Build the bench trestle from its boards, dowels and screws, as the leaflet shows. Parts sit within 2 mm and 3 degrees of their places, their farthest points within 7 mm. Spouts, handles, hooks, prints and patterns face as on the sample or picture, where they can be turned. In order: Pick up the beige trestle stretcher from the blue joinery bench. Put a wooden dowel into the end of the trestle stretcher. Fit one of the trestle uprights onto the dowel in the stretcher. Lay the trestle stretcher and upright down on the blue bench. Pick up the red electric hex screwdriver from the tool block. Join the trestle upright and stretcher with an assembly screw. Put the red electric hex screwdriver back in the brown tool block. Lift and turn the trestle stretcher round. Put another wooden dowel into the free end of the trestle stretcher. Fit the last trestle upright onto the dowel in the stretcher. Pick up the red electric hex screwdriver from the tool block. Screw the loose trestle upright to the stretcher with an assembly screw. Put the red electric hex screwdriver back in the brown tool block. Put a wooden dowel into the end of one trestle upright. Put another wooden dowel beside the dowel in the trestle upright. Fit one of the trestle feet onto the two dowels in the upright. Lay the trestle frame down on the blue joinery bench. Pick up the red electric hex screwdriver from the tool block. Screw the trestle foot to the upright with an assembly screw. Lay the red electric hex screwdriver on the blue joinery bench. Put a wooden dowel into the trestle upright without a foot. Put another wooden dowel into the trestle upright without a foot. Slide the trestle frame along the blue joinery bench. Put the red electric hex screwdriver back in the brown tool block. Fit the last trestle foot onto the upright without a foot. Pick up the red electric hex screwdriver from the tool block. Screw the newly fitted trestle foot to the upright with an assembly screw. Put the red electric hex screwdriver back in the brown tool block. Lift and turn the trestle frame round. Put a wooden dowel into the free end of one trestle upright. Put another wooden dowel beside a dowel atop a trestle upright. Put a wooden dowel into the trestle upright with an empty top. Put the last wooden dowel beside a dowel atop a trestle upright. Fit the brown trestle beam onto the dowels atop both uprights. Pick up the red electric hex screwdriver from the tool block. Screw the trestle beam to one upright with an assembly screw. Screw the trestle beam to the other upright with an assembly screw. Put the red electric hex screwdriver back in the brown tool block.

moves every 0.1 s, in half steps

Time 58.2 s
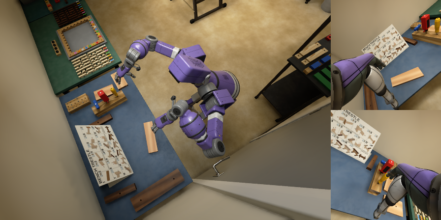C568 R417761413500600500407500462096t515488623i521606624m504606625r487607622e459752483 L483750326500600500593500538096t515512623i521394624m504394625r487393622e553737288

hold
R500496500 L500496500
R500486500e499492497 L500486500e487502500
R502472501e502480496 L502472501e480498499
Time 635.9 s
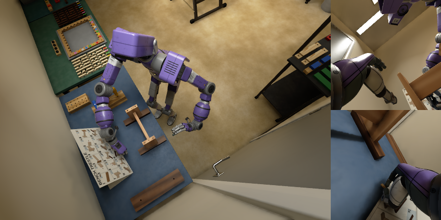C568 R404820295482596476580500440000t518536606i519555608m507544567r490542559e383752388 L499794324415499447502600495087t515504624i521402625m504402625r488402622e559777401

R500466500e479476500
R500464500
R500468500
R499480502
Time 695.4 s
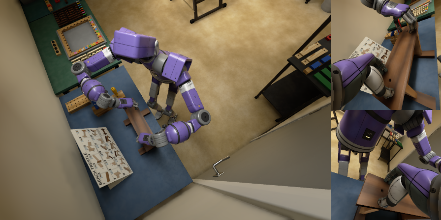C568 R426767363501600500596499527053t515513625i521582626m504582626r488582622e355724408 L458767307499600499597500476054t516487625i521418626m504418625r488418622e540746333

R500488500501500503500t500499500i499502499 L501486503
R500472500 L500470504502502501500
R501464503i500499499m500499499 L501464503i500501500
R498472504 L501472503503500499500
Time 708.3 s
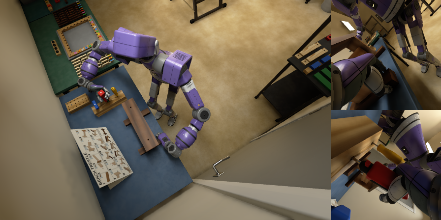C568 R374780383538500407593500538025t515526625i521565625m504566625r488564622e362756480 L477821318472596506548520415038t514479624i520427626m503426626r486425621e544764347

Rt500499500i500501500m500496500r500495500
Ri500501500m500496500r500495500
Rm500496500r500495500
Rm500496500r500494500
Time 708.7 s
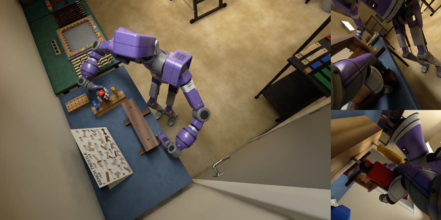C568 R374780383538500407593500538024t515524625i521566625m504561625r488558622e362756480 L477821318472596506549520415038t514479624i520427626m503426626r486425621e544764347

Rm500496500r500494500
Rm500496500r500500499
Rm500496500
Rm500495500
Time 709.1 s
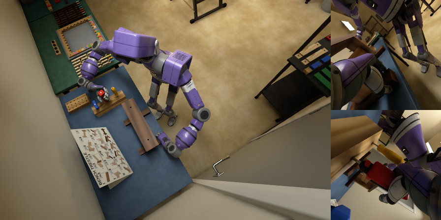C568 R374780383538500407593500538022t515524625i521566625m504556625r488557621e362756481 L477821318472596506549520415038t514479624i520427626m503426626r486425621e544764347

Rm500495500
Rm500495500
R500496500t500507499i500498500m500500499r500501500
R500478500t501514497i500494499m500500499r500499500
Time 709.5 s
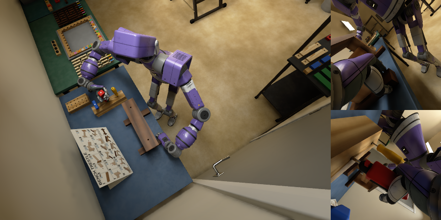C568 R374779383538500407593500538017t515527624i521565625m504552625r488558621e362755481 L477821318472596506549520415038t514479624i520427626m503426626r486425621e544764347

R500458500t501519495i500490497m500498498
R500436500t501515496i500490497r500497499
R499420497i499490497m501496499r500499500
R496414500500502500500t499507498i499490497m501496499r500499500
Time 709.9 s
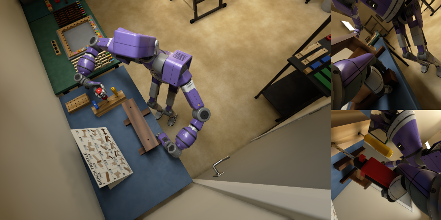C568 R374765383538499407593500538002t516538622i521560624m504550623r488555621e360748483 L477821318472596506549520415038t514479624i520427626m503426626r486425621e544764347

R487414500500506500500
R466416500500514500500m500498499r500499500
R441420500500522500500i500492498
R425432501501528498500
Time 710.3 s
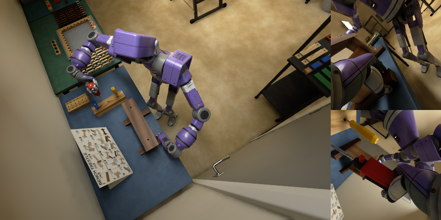C568 R364747383526500403597500526002t515537622i521559623m505549623r488555621e359741487 L477821318472596506549520415038t514479624i520427626m503426626r486425621e544764347

R414442500501534498500
R412462499500536500500
R411478498500538500500
R411496498501536498500
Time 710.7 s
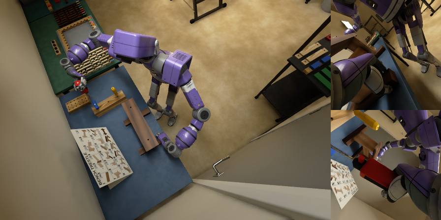C568 R344740383500500400600499500002t515537622i521559624m505549623r488555621e361742489 L477821318472596506549520415038t514479624i520427626m503426626r486425621e544764347

R408508499501536498500
R407520496500538500500
R409528497500538500500
R411532498502536501500
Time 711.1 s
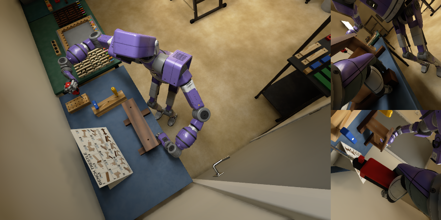C568 R323745383473500404596498473002t515537622i521559624m505549623r488555621e362743489 L477821318472596506549520415038t514479624i520427626m503426626r486425621e544764347

R409536497503538499500
R408536494501538498500t501508498i499493498m500497499r500499500e491500486
R408538494501538498500
R408536494502538501500
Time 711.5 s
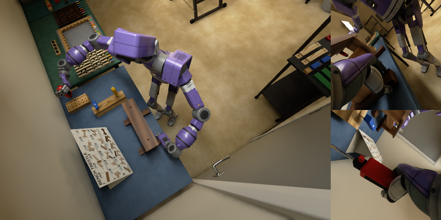C568 R302753383448501414586498448002t516537622i521559624m504549623r488554621e360744486 L477821318472596506549520415038t514479624i520427626m503426626r486425621e544764347

R412536494502536501500
R417534494501534498500
R429534494501528498500 Lm502520492r500507499
R454538496503518499500
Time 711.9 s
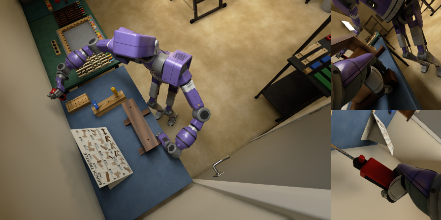C568 R285761382431501428572497431002t516537622i521559624m504548623r488554621e358748479 L477821318472596506549520415038t514479624i520427626m503426626r486425622e544764347

R485536499
R501524498
hold
hold
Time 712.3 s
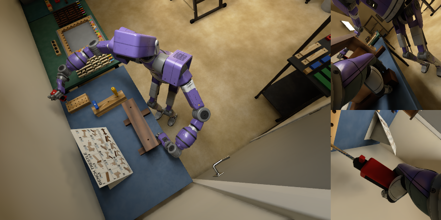C568 R284764382430501429571498430002t515537622i521559624m504549623r488554621e358751477 L477821318472596506549520415038t514479624i520427626m503426626r486425622e544764347

R500508500500500500500t502507499m500497498r500499500
hold
hold
hold
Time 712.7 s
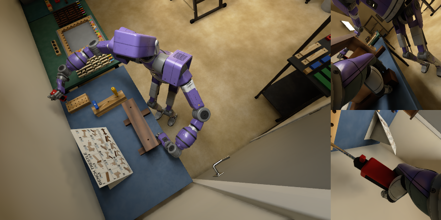C568 R284764382429501429571498429003t515536623i521559624m504548622r488553621e358751477 L477821318472596506549520415038t514479624i520427626m503426626r486425622e544764347

hold
hold
hold
hold
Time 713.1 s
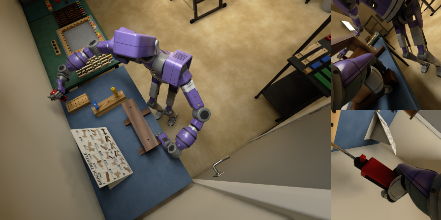C568 R284764382429501429571498429003t515536623i521559624m504548622r488553621e358751477 L477821318472596506549520415038t514479624i520427626m503426626r486425622e544764347

Rt502509498i500494499r500499500
hold
hold
hold
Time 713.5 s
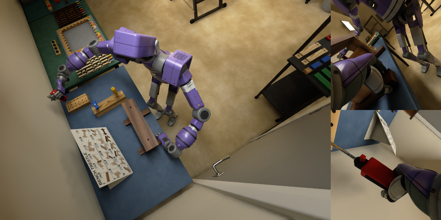C568 R284764382429501429571497429003t516536623i521560624m504548622r488552621e358751477 L477821318472596506549520415038t514479624i520427626m503426626r486425622e544764347

hold
hold
hold
hold
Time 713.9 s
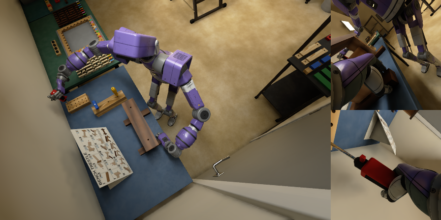C568 R284764382429501429571497429003t516536623i521560624m504548622r488552621e358751477 L477821318472596506549520415038t514479624i520427626m503426626r486425622e544764347

hold
hold
hold
hold
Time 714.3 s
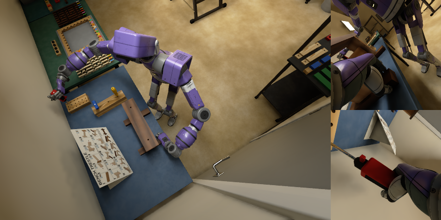C568 R284764382429501429571497429003t516536623i521560624m504548622r488552621e358751477 L477821318472596506549520415038t514479624i520427626m503426626r486425622e544764347

hold
hold
Rt501507498r500499500
hold
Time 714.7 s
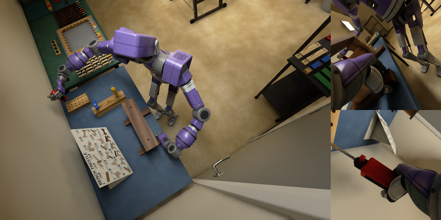C568 R284764382429501429571497429003t515536622i521560624m504548622r488551621e358751477 L477821318472596506549520415038t514479624i520427626m503426626r486425622e544764347

hold
Ri500491497
hold
hold
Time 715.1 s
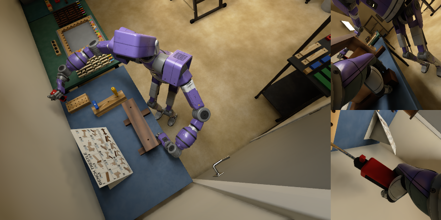C568 R284764382429501429571497429002t515536622i521559624m504548622r488551621e358751477 L477821318472596506549520415038t514479624i520427626m503426626r486425622e544764347

hold
hold
hold
hold
